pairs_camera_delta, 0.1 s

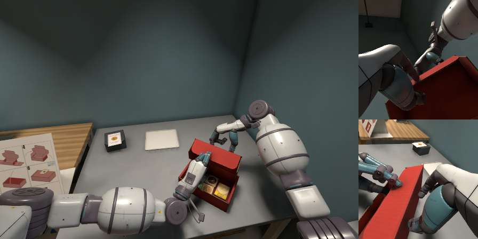R 196 145 788, -17 94 30, -85 -30 44, 38, tips 21 18 154, 21 98 155, 9 54 93. L 128 183 747, 52 -25 82, -14 92 36, 17, tips 21 -34 153, 22 -89 154, 9 -53 88. Base. Head 5 34. Camera 755, 0 -83 -56

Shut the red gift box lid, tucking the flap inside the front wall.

R: position x=-17 y=+21 z=-19 rotation rx=+4.0 ry=+1.4 rz=-2.1 grip=+1 thumb thumb_x=+0 thumb_y=+0 thumb_z=+0 index index_x=+0 index_y=+0 index_z=+0 middle middle_x=+0 middle_y=+0 middle_z=+1 | L: position x=-20 y=+39 z=-11 rotation rx=-5.0 ry=-2.0 rz=+2.9 grip=+1 thumb thumb_x=+0 thumb_y=+1 thumb_z=+0 index index_x=+0 index_y=+4 index_z=-1 middle middle_x=+0 middle_y=-1 middle_z=+4 | base forward=+0 left=+0 turn_left=+0.0 | head pan=+0.0 tilt=+0.1
